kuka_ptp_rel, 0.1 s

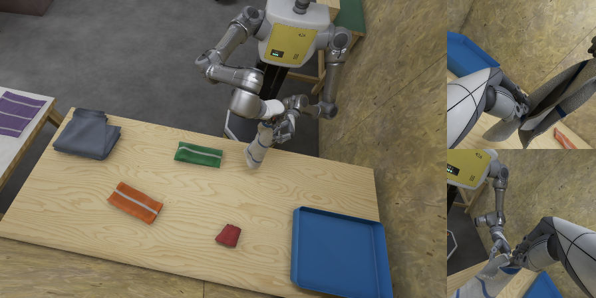R joints 83 39 -34 69 125 -101 -61, 654 -81 465, -5 25 -97, -52 82 24, 0, tips 17 44 135, 26 55 136, 6 56 135, -11 51 131. L joints 29 20 -48 121 -18 -64 131, 625 -30 289, 51 -82 -27, -85 -53 0, 0, tips 18 -49 133, 26 -58 137, 6 -49 133, -11 -54 131. Torso joints 771. Base. Camera 1136 -251 1150, -43 0 -90, -15 99 8

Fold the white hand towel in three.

L: SET_thumb({thumb_x 0.8, thumb_y -4.4, thumb_z -2.0})
L: SET_index({index_x -0.8, index_y 2.7, index_z -0.8})
L: SET_middle({middle_x -0.6, middle_y 1.0, middle_z -0.2})
